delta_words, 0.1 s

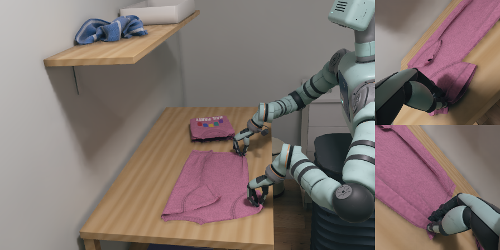R 171 725 1422, 0 100 0, -98 0 20, 0, tips 13 32 106, 20 43 106, 4 45 106. L 177 725 1059, 0 100 0, 98 0 -21, 0, tips 12 -30 105, 17 -42 105, 4 -42 105. Base. Camera 739, -3 38 93, 100 8 0

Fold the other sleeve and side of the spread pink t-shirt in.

R down 3 tipaway 0t501525490i496486493m500493496 L down 2 tipaway 0t502476490i499515493m500506496 B500500500
